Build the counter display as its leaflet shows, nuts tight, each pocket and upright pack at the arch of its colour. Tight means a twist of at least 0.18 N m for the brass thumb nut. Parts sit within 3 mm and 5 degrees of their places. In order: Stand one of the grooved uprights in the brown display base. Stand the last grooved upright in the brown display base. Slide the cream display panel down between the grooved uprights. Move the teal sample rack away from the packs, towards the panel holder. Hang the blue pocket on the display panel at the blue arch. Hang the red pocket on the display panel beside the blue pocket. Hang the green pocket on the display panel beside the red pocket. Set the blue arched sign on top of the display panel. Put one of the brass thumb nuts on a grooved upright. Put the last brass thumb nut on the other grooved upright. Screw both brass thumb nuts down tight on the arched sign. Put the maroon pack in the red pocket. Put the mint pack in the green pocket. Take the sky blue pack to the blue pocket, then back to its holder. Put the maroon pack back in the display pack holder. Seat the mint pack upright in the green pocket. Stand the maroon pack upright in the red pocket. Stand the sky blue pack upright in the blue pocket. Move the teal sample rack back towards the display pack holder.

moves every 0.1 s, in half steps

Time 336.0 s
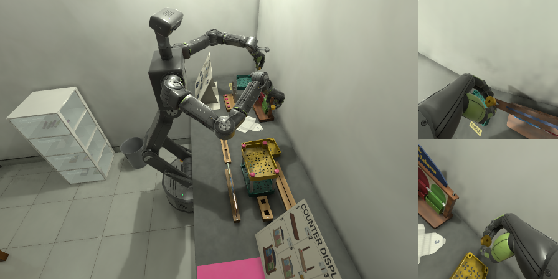C544 R577678488500600499594500534020t515528624i524563625m506563625r489543556l478542551e508658426 L577679605500600499439499421019t516472624i524438625m507437625r490457556l478458551e497629629

R518496594501480499500e543494565
R517496596500480500500e540496571
R517496596500480500500
R518494594501480499500
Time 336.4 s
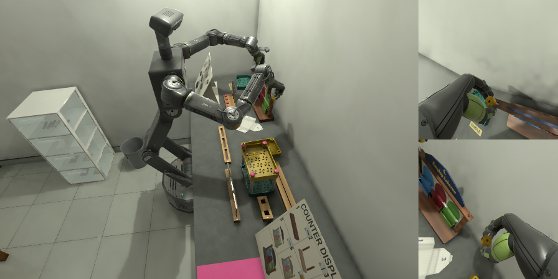C544 R582678509500600499588501548020t515528624i524563625m506563625r489543556l478542551e517657441 L577679605500600499439499421019t516472624i524438625m507437625r490457556l478458551e497629629

R518494589501480499500 L499498499
R515496577501484499500
R510496559501488499500
R505498538501492499500
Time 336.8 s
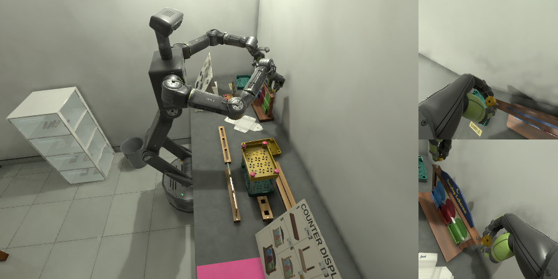C544 R586678527500600499581500559020t515528624i524563625m506563625r489543556l478542551e522655456 L577679605500600499439499421019t516472624i524438625m507437625r490457556l478458551e497629629

R502496516
R499496501
hold
hold
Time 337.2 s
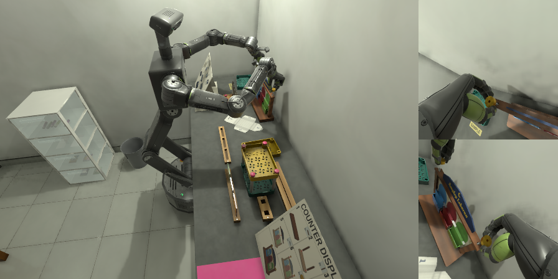C544 R586678529501600500580500560020t515528624i524563625m506563625r489543556l478542551e522654458 L577679605500600499439499421019t516472624i524438625m507437625r490457556l478458551e497629629

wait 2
R498498496 L497496497
R497498494
R497498494 L498494496
hold
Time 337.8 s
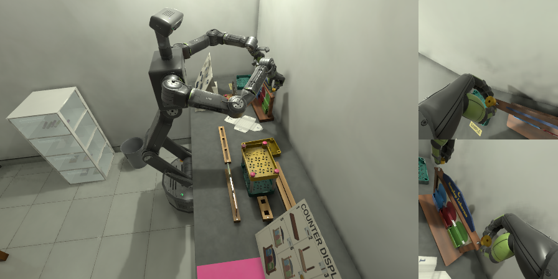C544 R586678529501600500580499560020t515528624i524563625m506563625r489543556l478542551e522654457 L577679605500600499439499421019t516472624i524438625m507437625r490457556l478458551e498629629

hold
hold
R497504500499498501500 L497504500501502499500
R499512501 L497512500
R497516503 L497516500
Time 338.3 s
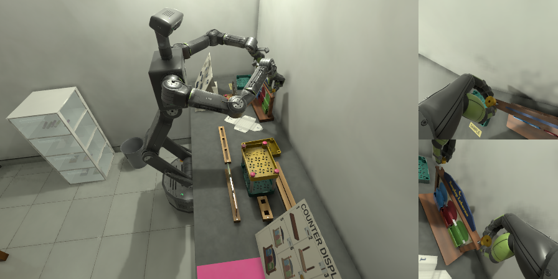C544 R586679529500600499580501561020t515528624i524563625m506563625r489543556l478542551e522655458 L577680605500600499438500421019t516472624i524438625m507437625r490457556l478458551e497629629

R499516501 L500516500
R497514500 L499512499
R497512500 L497510497
R499508499 L497506497
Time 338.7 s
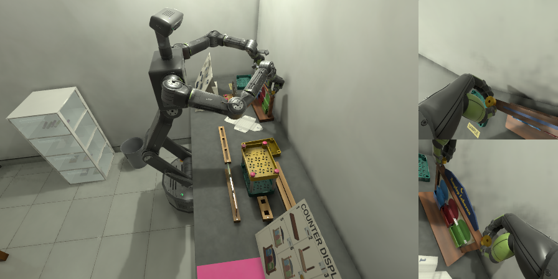C544 R586683529500600499580501561020t515528624i524563625m506563625r489543556l478542551e522657458 L577683605500600499438500422019t516472624i524438625m507437625r490457556l478458551e497631629

R497504497 L497504500
hold
R499498499
hold
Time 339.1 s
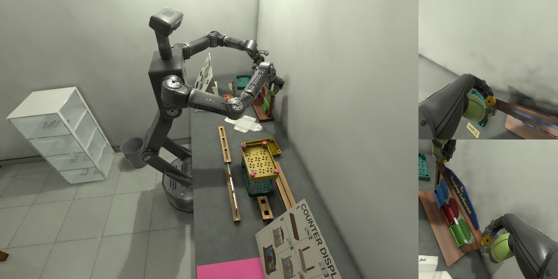C544 R586684529500600499580500560020t515528624i524563625m506563625r489543556l478542551e522657458 L577684605500600500438500421019t516472624i524438625m507437625r490457556l478458551e497631629

hold
Rt502513497m500494497
L497500497
L497502497
R499502499 L497506497
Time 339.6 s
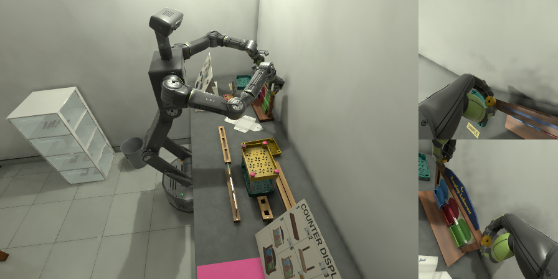C544 R586684529500600499580500560020t515527624i524562625m506562624r489543556l478542551e522657458 L577684605500600500438500421019t516472624i524438625m507437625r490457556l478458551e497631629

R499504499 L496508499
R496506499 L497510500
R497504500500514500500 L497512500501512501500
R499502499500538500500 L496512499501536501500e484502520
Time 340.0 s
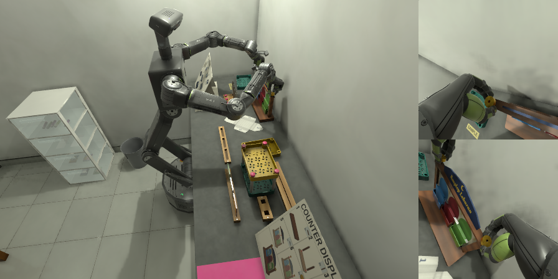C544 R586685529500600499582500557020t515527624i524562625m506562624r489543556l478542551e521658458 L577684605501600500435500424019t516472624i524438625m507437624r490457556l478458551e497632630

R496500502500554500500 L494510500500554500500e471502533
R494498503500558500500 L494510500500560500500e466506536
R496498502500558500500 L493510499500560500500e465506533
R497498500499560501500 L494510500499560501500
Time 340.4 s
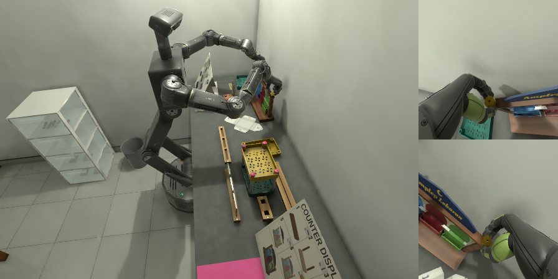C544 R586685529500600500598500519020t514527624i524562625m506563624r489543556l478542551e522659463 L577684605501600500410501457019t516472624i524438625m506438624r490457556l478458551e490631637

R499498501499560501500e505488547 L494510500500562503500
R499498501500560500500 L496510502501560501500
R499498499499560499500 L496512502500560500500
R497498500497558500500 L494512500499560501500
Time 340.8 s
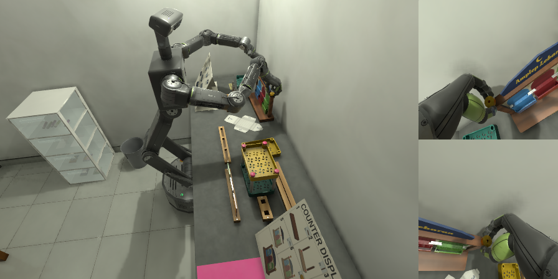C544 R586685529500600500596500473020t514527624i524562625m506563624r489543556l478542551e523657473 L577684605501600500400501500019t516472624i524438625m506438624r490457556l478458551e485633642

R497498500500558500500 L496510502499562501500
R497498500500558500500e500472558 L497510500500560500500
R499500499499560501500e500454555 L497510500501560501500
R499500499500560500500e500444558 L499504499500560500500
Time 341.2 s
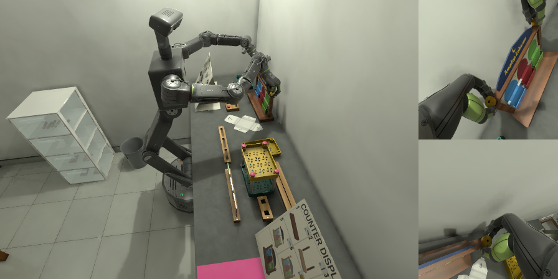C544 R586685530499600499575500434020t514527624i524562625m506563624r489543556l478542551e523651485 L576686605500600500410500544019t516472624i524438625m507437625r490457556l478458551e484636642

R497498497500546500500t502507499i499496499m500497499 L498496496499548499500t500493499i499502500m500504499
R497498497500522500500t501500500i500500501m500499500 L497496494499524499500t500501500i500501500m500501500
Rt500498500i500502500m500502500 Lt500502500i500498500m500498500
Rt500496500i500504500m500504500 Lt500504500i500496500m500496500
